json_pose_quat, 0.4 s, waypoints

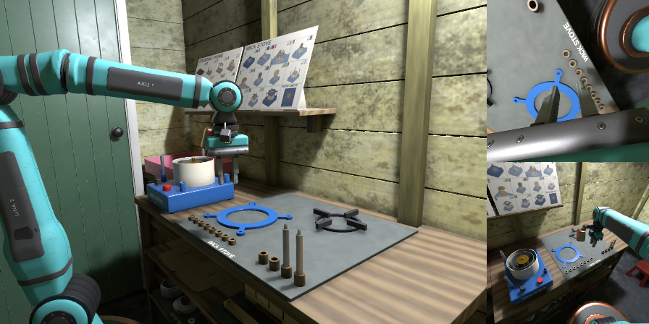R 471 -167 186, 0 2 -100, -94 34 0, 29. Camera 25 -885 391, 56 81 -18, 82 -58 -4
{"arm": {"position": [0.471, -0.167, 0.186], "rotation": [0.007, -0.575, 0.818, 0.006], "gripper": 0.029}}

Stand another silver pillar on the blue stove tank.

{"arm": {"position": [0.467, -0.334, 0.171], "rotation": [0.003, -0.574, 0.819, 0.002]}}
